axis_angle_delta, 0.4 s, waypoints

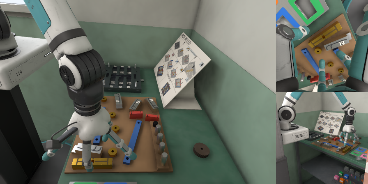R 478 -232 98, 0 0 -100, -14 99 0, 83, tips 0 -56 147, 112 -36 130, 27 38 147, -27 38 147, -112 -36 130. Base. Camera 601 -517 502, -3 83 -56, 99 9 8

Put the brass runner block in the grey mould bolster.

position: 0.0 0.0 0.0; gripper: 5.1; thumb: 0.0 1.7 0.0; index: 0.1 0.0 0.0; middle: -0.9 -1.3 0.0; ring: 0.9 -1.3 0.0; little: -0.1 0.0 0.0
base: -0.1 0.0 0.0
